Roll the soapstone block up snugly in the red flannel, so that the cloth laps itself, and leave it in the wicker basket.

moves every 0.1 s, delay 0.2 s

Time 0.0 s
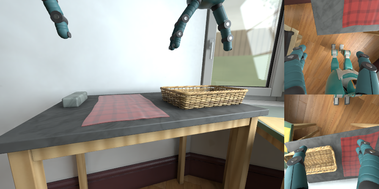C510 R540480331500600500401500485126t500425646i512574647m488574647e606435298 L451481304499600499599501514126t500575645i512426647m488426647e386436269 E492510

hold
R500496500e500508505 L500496500e499507505
R500488499501500500500e499516512 L500488499501500500500e500515513
R500481500e496517514 L500482500e502515516
R500480500e493513513 L500481500e505511514
R500486500e491515512 L500486500e505511513
R500495501e495509508 L499494501499500500500e506516512
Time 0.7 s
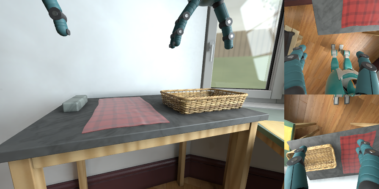C510 R540479330499600501401500485126t500425646i512574647m488574647e605448302 L451481302500600500599500514126t500575645i512426647m488426647e387448273 E492510

R500502501499500499500e494514507 L499502501e505514508
Le501507503
hold
hold
hold
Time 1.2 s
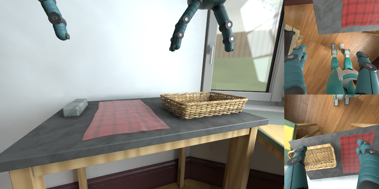C510 R540481329500600500401500485126t500425646i512574647m488574647e603456305 L451482302500600500599500514126t500575645i512426647m488426647e389456276 E492510

B505498502
B517495505
B530491509
B542487513
B551484516
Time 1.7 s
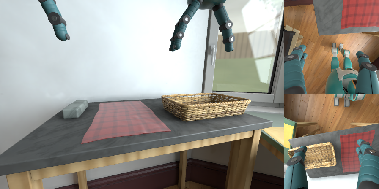C510 R540481329500600501401500485126t500425646i512574647m488574647e603456306 L451482302500600500599500514126t500575645i512426647m488426647e389456277 E492510

B555483517
B556483517
B554484517
B549485515
B540488513
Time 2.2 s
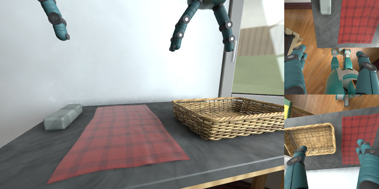C510 R540481330500600500401500485126t500425646i512574647m488574647e603456301 L451482302500600500599500514126t500575645i512426647m488426647e388455274 E492510

B528491509
B514495505
hold
hold
hold
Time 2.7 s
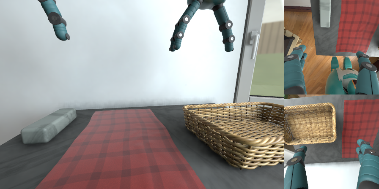C511 R540481330500600500401500485126t500425646i512574647m488574647e603456304 L451482302500600499599501514126t500575645i512426647m488426647e388455276 E492510

hold
hold
hold
hold
E501502
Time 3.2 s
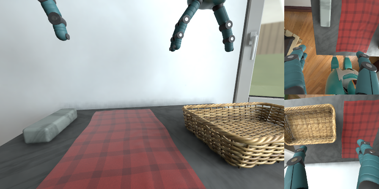C510 R540481330500600500401500485126t500425646i512574647m488574647e603456305 L451482302500600500599500514126t500575645i512426647m488426647e389456276 E492510

E507518
E518545
E527570
E530578
E525563
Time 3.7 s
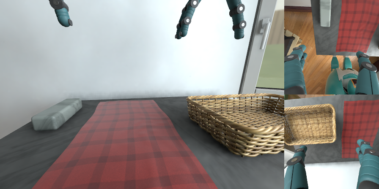C519 R546478327500600500400500491126t500425646i512574647m488574647e607453299 L455479305500600500600500508126t500575645i512426647m488426647e391453283 E495519

hold
hold
hold
hold
hold
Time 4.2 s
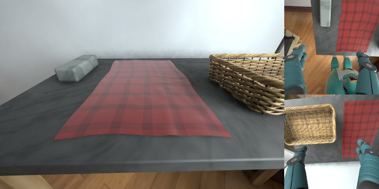C532 R554474324500600500400500500126t500425646i512574647m488574647e613449290 L462475310500600500600500499126t500575645i512426647m488426647e396449293 E500531

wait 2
R497505496500494500500t500508500i500492500m500492500e502497498 L497512512t500492500i500508500m500508500e495499496
R494509491500487500500t500512500i500488500m500488500e504495495 L494525526t500488500i500512500m500512500e491497493
R493511489500484500500t500511500i500489500m500489500e505494494 L491531533500499500500t500489500i500511500m500511500e492495493
R493512488500483500500t500509499i500490499m500490499e505494494 L490534537t500491499i500511499m500511499e494502496
R493513488499483500500t500507500i500489500m500489500e504495495 L490536538501499499500t500493500i500511500m500511500e500510502
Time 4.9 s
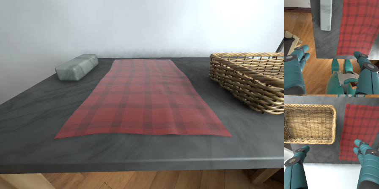C532 R552477320500600501401500484110t500436646i512563647m488563647e614447288 L459484319499600499600501500110t500564646i512437647m488437647e394447291 E500532

R492512488499483500500t500506500i500489500m500489500e502495497 L490537539t500494500i500511500m500511500
R492512488500483500500t500506500i500488500m500488500e503500498 L490537538t500494500i500505500m500505500
R493513488500482501500t500507500i500489500m500489500e503504499 L491536538t500493500i500504500m500504500
R493513488499482501500t500507500i500489500m500489500 L492533535501499500500t500502500
R493513488500483500500t500508500i500488500m500488500 L493528529t500494501i500510500m500510500
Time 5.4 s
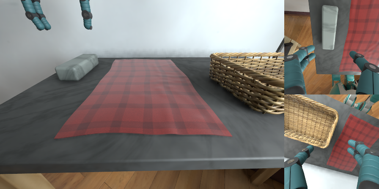C532 R548484314500600501412500452084t500446646i512547647m488547647e615446287 L454504340500600499600500501088t500555646i512449647m488449647e396455294 E500532

R492513488500483500500t500508500i500488500m500488500 L496516517t500497500i500501500m500501500
R492512488499483500500t500509500i500488500m500488500 Lt500492500i500504500m500504500
R492512488500483500500t500509500i500495500m500495500 L500500500t500499499i500496500m500496500
R492513488500482500500t500509500i500495500m500495500
R493513488500483500500t500512500
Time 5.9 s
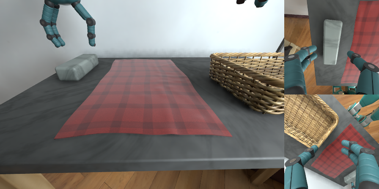C532 R544491308500600500430500429059t500456646i512532647m488532647e615449288 L452512348500600499600500501079t500549646i512453647m488453647e398459296 E500532

R493512488499483500500t500501500i500498500m500498500
R492512488499483500500t500506499i500493499m500493499
R492513488500483500500i500499500m500499500
R493513488500483500500t500507499i500496499m500496499
R493513488500482500500t500512497i500493498m500493498e495505504
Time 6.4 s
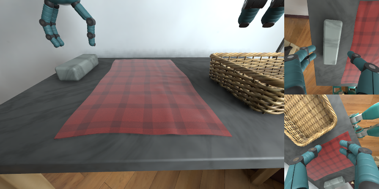C532 R539498301500600500460500408042t500467645i512526647m488526647e612454291 L452512348500600500600500502083t500551645i512451647m488451647e398459296 E500532

R492512488500482500500t500502500i500502500m500502500
R492511489500483501500t500499501
R494511490499484500500
R495509491499486500500
R496506494500492500500
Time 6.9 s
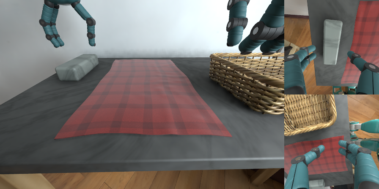C532 R536505295500600500489500401038t500472645i512527646m488527646e610457293 L452512348500600500600500502083t500551645i512451647m488451647e398459296 E500532

R498503498
R500501499
hold
hold
hold
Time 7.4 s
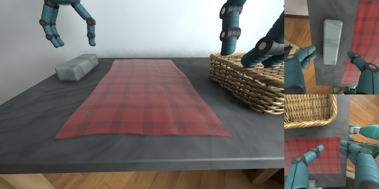C532 R534507292500600500499500400040t500471646i512528646m488528646e609460294 L452512348500600500600500502083t500551645i512451647m488451647e398459296 E500532

L501510502500502500500
L501521504500504500500t500495500i500504500m500504500
L500527503t500494500i500505500m500505500
L500527502
L500525500i500505500m500505500
L500522500
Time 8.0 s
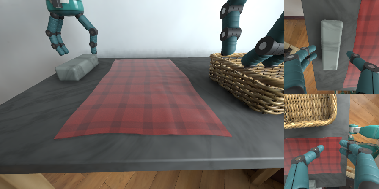C532 R534507292500600500499500400040t500471646i512528646m488528646e609460294 L452521349500600500600500498075t500546645i512454647m488454647e399464297 E500532

L500513500t500499500
L500504500i500503500m500503500
Lt500495500i500505500m500505500
Lt500497500i500502500m500502500
Lt500489499i500508499m500508499
